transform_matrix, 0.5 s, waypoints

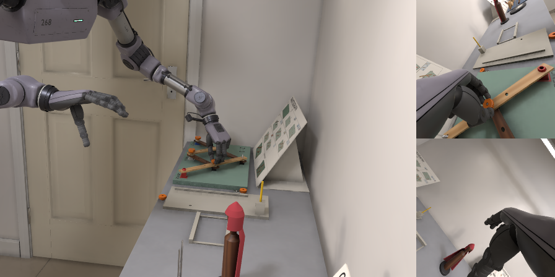R 351 -148 346, 70 8 -71, 60 48 64, 96, tips 15 -12 123, 26 105 124, 5 106 125, -16 106 122, -40 102 103. L 343 497 63, 0 0 -100, -90 44 0, 17, tips 15 -32 124, 22 -64 125, 5 -63 125, -12 -43 56, -28 -40 51. Base. Camera 1070 -998 690, -43 85 -31, 88 47 6
right matrix: -0.390 0.595 0.702 0.351 0.874 0.480 0.078 -0.148 -0.291 0.644 -0.707 0.346; gripper: 0.096; thumb: 0.015 -0.012 0.123; index: 0.026 0.105 0.124; middle: 0.005 0.106 0.125; ring: -0.016 0.106 0.122; little: -0.040 0.102 0.103
left matrix: -0.441 -0.898 0.001 0.343 -0.898 0.441 0.003 0.497 -0.003 0.000 -1.000 0.063; gripper: 0.017; thumb: 0.015 -0.032 0.124; index: 0.022 -0.064 0.125; middle: 0.005 -0.063 0.125; ring: -0.012 -0.043 0.056; little: -0.028 -0.040 0.051
base: 0.000 0.000 0.000

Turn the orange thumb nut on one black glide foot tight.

right matrix: -0.390 0.596 0.702 0.351 0.873 0.481 0.077 -0.149 -0.291 0.644 -0.708 0.346
left matrix: -0.731 -0.683 -0.002 0.342 -0.683 0.731 -0.004 0.495 0.005 -0.002 -1.000 0.063; gripper: 0.002; thumb: 0.019 -0.072 0.103; index: 0.020 -0.042 0.117; middle: 0.005 -0.043 0.116; ring: -0.012 -0.042 0.056; little: -0.027 -0.040 0.051
